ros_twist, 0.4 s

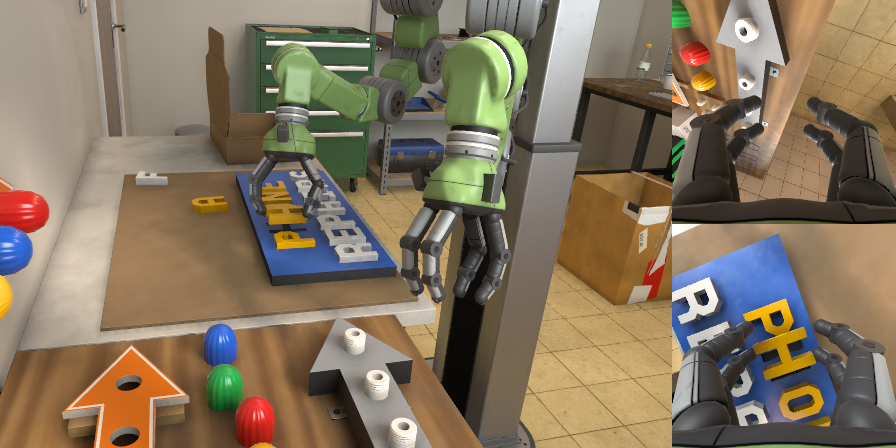R 418 134 896, 13 38 -92, 94 -33 0, 66, tips 18 -41 147, 18 41 147, -18 43 147, -18 -43 147. L 305 560 962, 18 31 -93, -95 -20 -25, 50, tips 18 33 147, 18 -33 147, -18 -33 147, -18 33 146. Base. Camera 610 1105 1292, -26 -88 -39, -96 26 6

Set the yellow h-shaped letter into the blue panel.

right_twist: {linear: {x: -0.005, y: -0.037, z: -0.024}, angular: {x: 0.00, y: -0.01, z: -0.02}}
right_gripper: {position: 0.067}
right_thumb: {thumb_x: 0.000, thumb_y: 0.000, thumb_z: 0.000}
right_index: {index_x: 0.000, index_y: 0.000, index_z: 0.000}
right_middle: {middle_x: 0.000, middle_y: -0.003, middle_z: 0.000}
right_ring: {ring_x: 0.000, ring_y: 0.003, ring_z: 0.000}
left_twist: {linear: {x: 0.000, y: 0.000, z: 0.000}, angular: {x: 0.00, y: 0.00, z: 0.00}}
left_gripper: {position: 0.051}
left_thumb: {thumb_x: 0.000, thumb_y: 0.000, thumb_z: 0.000}
left_index: {index_x: 0.000, index_y: 0.000, index_z: 0.000}
left_middle: {middle_x: 0.000, middle_y: 0.000, middle_z: 0.000}
left_ring: {ring_x: 0.000, ring_y: 0.000, ring_z: 0.000}
cmd_vel: {linear: {x: 0.000, y: 0.000}, angular: {z: 0.000}}
